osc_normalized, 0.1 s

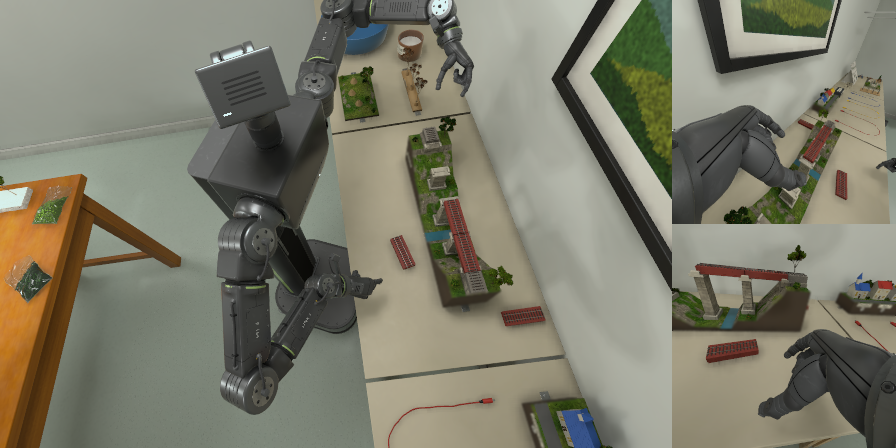R 298 -104 104, 2 54 -84, 100 -3 0, 47, tips 13 -1 105, 13 80 106, 5 37 62, -8 34 55, -18 32 50. L 400 372 433, -12 -70 -71, -98 17 -1, 37, tips 12 -6 105, 12 -73 106, 6 -36 62, -9 -33 55, -18 -33 50. Base. Camera 391 -390 1115, -22 38 -90, 95 31 -10

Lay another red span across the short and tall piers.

[0.000, -0.002, 0.000, 0.000, 0.000, 0.000, -0.15, 0.000, 0.000, 0.000, 0.000, 0.000, 0.000, 0.000, 0.000, 0.000, 0.000, 0.000, 0.000, 0.000, 0.000, 0.000, 0.000, 0.000, 0.000, 0.000, 0.000, 0.000, 0.09, 0.000, 0.000, 0.000, 0.000, 0.000, 0.000, 0.000, 0.000, 0.000, 0.000, 0.000, 0.000, 0.000, 0.000, 0.000, 0.033, -0.056, 0.096]
